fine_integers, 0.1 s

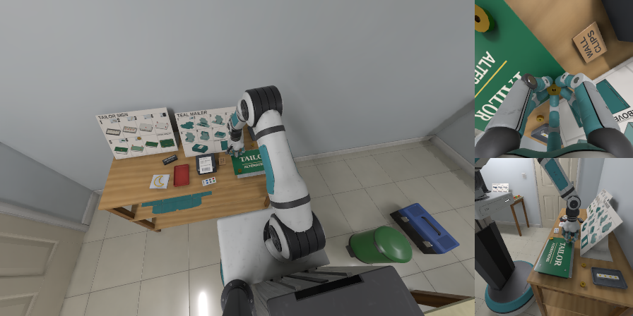R 625 58 869, -1 0 -100, 100 -9 -1, 20, tips 0 -17 148, 17 -6 146, 12 15 146, -10 15 147, -18 -5 146. Base. Head -11 55. Camera 13 174 1713, 56 -11 -82, -20 -98 0
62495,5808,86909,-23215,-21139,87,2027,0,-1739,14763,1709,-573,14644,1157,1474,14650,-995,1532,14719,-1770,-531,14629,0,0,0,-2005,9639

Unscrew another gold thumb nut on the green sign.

62559,5694,86905,-17758,-25906,113,527,0,-515,14145,576,-224,13970,257,471,13949,-295,232,13919,-676,-226,14031,3,3,0,-2000,9639
